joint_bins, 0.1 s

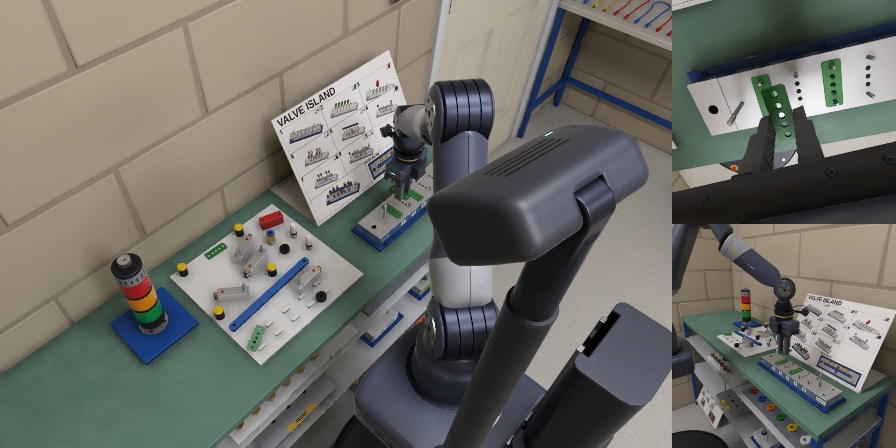R joints 38 41 86 0 54 -43, 428 -291 901, 0 0 -100, 9 -100 0, 21. Torso joints 498. Base. Camera -132 506 1904, 46 -46 -76, -71 -71 0

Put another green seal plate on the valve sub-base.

128 133 126 126 127 130 0 128 128 128 128
